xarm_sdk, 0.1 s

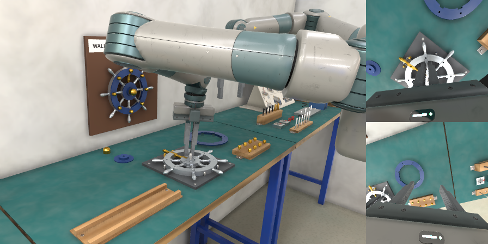R 608 -177 957, 0 0 -100, -36 -93 0, 87. L 548 132 808, 3 3 -100, -67 -74 -5, 9. Base. Camera -37 809 1186, 65 -71 -29, -73 -68 4
right.set_servo_cartesian([607.5, -176.5, 957.5, -179.8, 0.0, -21.3])
right.set_gripper_position(576)
left.set_servo_cartesian([547.8, 132.0, 807.7, -177.3, -0.1, -42.2])
left.set_gripper_position(60)
base.move(0.0, 0.0, 0.0)

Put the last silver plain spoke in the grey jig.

right.set_servo_cartesian([607.4, -176.7, 957.6, -179.8, 0.0, -21.3])
left.set_servo_cartesian([548.6, 132.8, 805.4, -179.9, -0.4, -42.2])
left.set_gripper_position(0)
base.move(-0.2, -0.1, 0.0)
